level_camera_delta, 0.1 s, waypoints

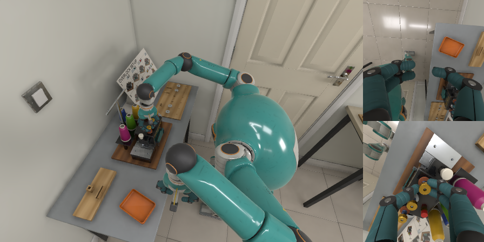R -137 733 599, -2 100 0, -93 -1 -37, 15, tips 0 -16 145, 12 15 146, -12 16 146. L 11 605 213, -1 100 0, -97 -1 22, 30, tips 0 24 129, 12 -23 131, -12 -23 131. Base. Camera 918, 3 75 66, 100 -4 0

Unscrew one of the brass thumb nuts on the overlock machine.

R498499501502398500486t500516493i500488496m500488495 L500499500500500500499t500500500i500501499m500501499 B500500500
